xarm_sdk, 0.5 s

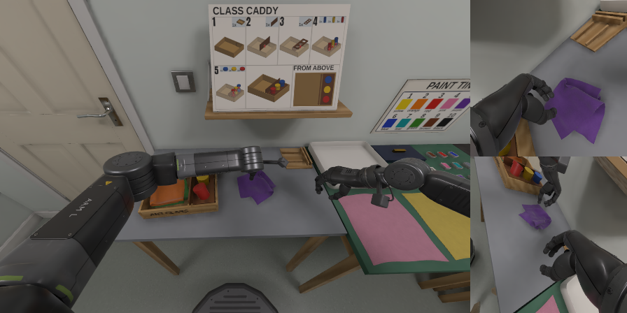R 413 -320 122, 3 3 -100, 70 71 5, 25, tips 15 27 125, 24 66 125, 6 67 125, -10 40 66, -21 39 60. L 534 -71 81, 1 0 -100, -100 6 -1, 22, tips 15 -28 124, 24 -65 126, 6 -65 125, -10 -40 66, -22 -39 60. Base. Head 0 42. Camera 94 -3 612, 72 0 -70, 0 -100 0
right.set_servo_cartesian([413.1, -320.2, 122.2, 177.2, 0.0, 135.6])
right.set_gripper_position(220)
right.move_thumb(14.8, 26.8, 124.7)
right.move_index(23.7, 66.4, 125.4)
right.move_middle(6.1, 66.9, 125.4)
right.move_ring(-9.6, 40.1, 65.8)
right.move_little(-20.7, 39.2, 59.7)
left.set_servo_cartesian([533.7, -70.5, 80.6, -179.5, -0.2, -93.4])
left.set_gripper_position(192)
left.move_thumb(14.7, -28.2, 124.4)
left.move_index(23.8, -65.0, 125.5)
left.move_middle(6.3, -64.9, 125.0)
left.move_ring(-9.9, -40.1, 66.0)
left.move_little(-21.5, -39.1, 59.5)
base.move(0.0, 0.0, 0.0)
head.move(-0.1, 42.0)

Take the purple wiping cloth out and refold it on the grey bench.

right.set_servo_cartesian([413.0, -320.2, 122.3, 177.2, 0.1, 135.6])
right.set_gripper_position(216)
right.move_thumb(15.2, 27.7, 124.1)
right.move_index(23.7, 66.0, 125.9)
right.move_middle(6.1, 66.1, 124.9)
right.move_little(-21.2, 39.2, 59.1)
left.set_servo_cartesian([500.6, -43.5, 62.6, -179.7, 0.0, -87.8])
left.move_thumb(15.5, -27.8, 124.3)
left.move_index(23.8, -64.8, 125.5)
left.move_middle(6.3, -65.2, 125.2)
left.move_ring(-9.9, -40.3, 65.6)
left.move_little(-21.2, -39.1, 59.4)
base.move(0.1, 0.2, 0.0)
